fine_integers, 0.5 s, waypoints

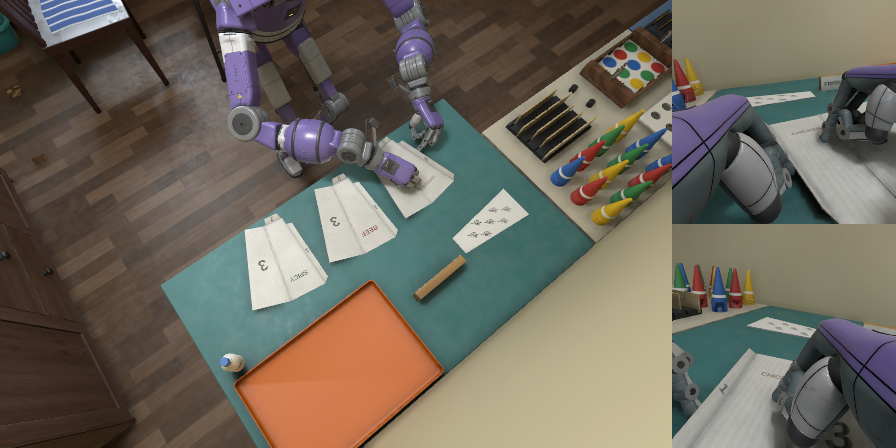R 663 -25 11, 19 57 -80, 94 13 32, 0, tips 21 44 80, 17 47 124, 6 44 74, -10 40 66. L 605 43 13, 33 -49 -81, -94 -13 -31, 0, tips 21 -44 80, 17 -50 125, 6 -43 75, -10 -40 66. Base. Camera 953 -541 1021, -28 22 -93, 61 79 1
66332,-2458,1149,-17310,-21913,-8799,0,2087,4426,8012,1737,4678,12419,605,4351,7432,-990,4007,6633,60523,4295,1302,20800,-19791,9173,0,2097,-4413,8027,1691,-4955,12485,590,-4347,7456,-969,-4008,6610,0,0,0

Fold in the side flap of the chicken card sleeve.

66267,-2392,216,-17347,-21912,-8586,0,2141,4454,8062,1635,5081,12520,601,4355,7489,-999,4015,6594,60974,2618,1629,20786,-19796,9179,0,2117,-4431,8006,1669,-4670,12442,608,-4358,7500,-947,-4015,6599,3,2,1
